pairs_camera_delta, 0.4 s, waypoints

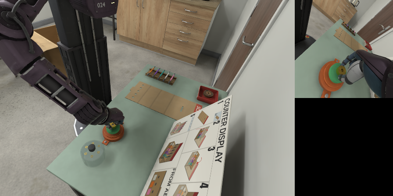R -141 109 639, -11 71 69, 62 -50 60, 10, tips 8 23 104, 17 54 106, 6 37 57, -8 34 51, -18 34 46. Base. Camera 598, 10 -71 -70

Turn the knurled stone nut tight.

position x=+0 y=+0 z=+0 rotation rx=-5.1 ry=+36.8 rz=+35.4 grip=-10 thumb thumb_x=+10 thumb_y=+22 thumb_z=-8 index index_x=-1 index_y=-23 index_z=-9 middle middle_x=+0 middle_y=+1 middle_z=-3 ring ring_x=+0 ring_y=+0 ring_z=-3 little little_x=+0 little_y=+1 little_z=-3 | base forward=+0 left=+0 turn_left=+0.0
